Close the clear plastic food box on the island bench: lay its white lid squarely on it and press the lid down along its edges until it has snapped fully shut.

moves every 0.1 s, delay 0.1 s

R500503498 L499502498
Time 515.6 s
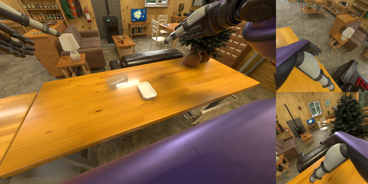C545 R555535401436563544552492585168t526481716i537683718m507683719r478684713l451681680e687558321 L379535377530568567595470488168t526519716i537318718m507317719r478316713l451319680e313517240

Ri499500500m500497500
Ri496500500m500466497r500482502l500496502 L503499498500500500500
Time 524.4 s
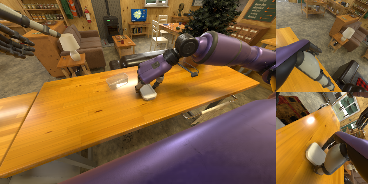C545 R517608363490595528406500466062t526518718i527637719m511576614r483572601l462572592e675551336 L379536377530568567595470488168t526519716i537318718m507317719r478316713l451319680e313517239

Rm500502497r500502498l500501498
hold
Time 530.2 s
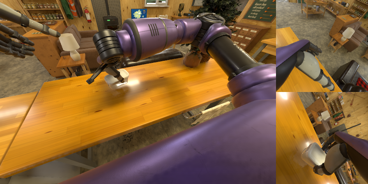C545 R465593383523591535436487576064t526518718i527637719m512579610r483575598l461573589e586521368 L379535377530568567595470488168t526519716i537318718m507317719r478316713l451319680e313517239

R501502502497500501500
R499503501497500501500
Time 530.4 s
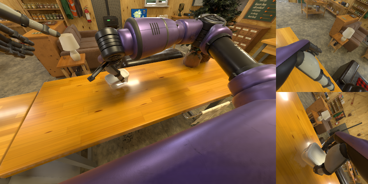C545 R465593384522592533436488576064t526518718i527637719m512579610r483575598l461573589e588522368 L379535377530568567595470488168t526519716i537318718m507317719r478316713l451319680e313517239

R498503500496501500500
R499503500496501499500
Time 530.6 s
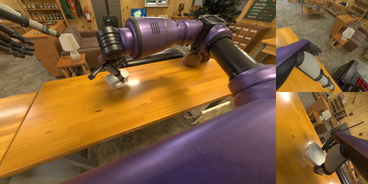C545 R465594385522592531436490576064t526518718i527637719m512579610r483575598l461573589e589523368 L379535377530568567595470488168t526519716i537318718m507317719r478316713l451319680e313517239

R499502500496500498500
R498502500497499498500e494511502
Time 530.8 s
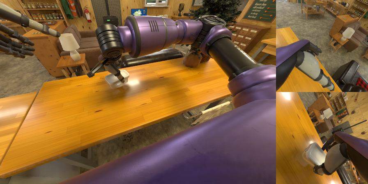C545 R465595385524593528437493577064t526518718i527637719m512579610r483575598l461573589e589523368 L379535377530568567595470488168t526519716i537318718m507317719r478316713l451319680e313517239

R498503499497500498500
R498504498498500499500
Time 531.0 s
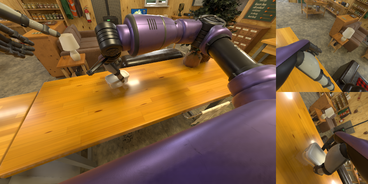C545 R465596386526593525436497577064t526518718i527637719m512579610r483575598l461573589e588523368 L379535377530568567595470488168t526519716i537318718m507317719r478316713l451319680e313517239

R499504498
R499503498
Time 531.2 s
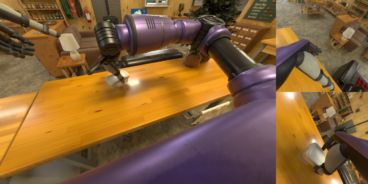C545 R465596386527593524436498577064t525518718i527637719m512579610r483575598l461573589e588523368 L379535377530568567595470488168t526519716i537318718m507317719r478316713l451319680e313517239

hold
R500503497500500500500
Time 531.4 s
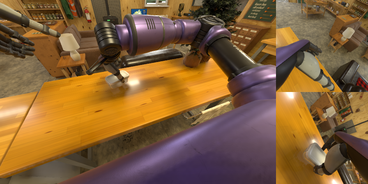C545 R465597386526593524436498577064t525518718i527637719m512579610r483575598l461573589e587523368 L379535377530568567595470488168t526519716i537318718m507317719r478316713l451319680e313517239

hold
hold
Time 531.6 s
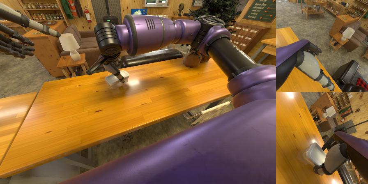C545 R465597386527593524436498577064t525518718i527637719m512579610r483575598l461573589e587524368 L379535377530568567595470488168t526519716i537318718m507317719r478316713l451319680e313517239

Rt501514500i501487499r499500500
R500503498t501522498i502479497m500499501r499500501l501500501
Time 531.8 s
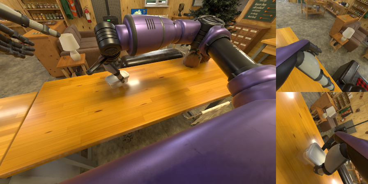C545 R465597386527593524436498577064t525518718i527637719m512579610r483575598l461573589e587523368 L379535377530568567595470488168t526519716i537318718m507317719r478316713l451319680e313517239

R500506498t502526498i502475497
R500508497t502528497i502473496l501500500
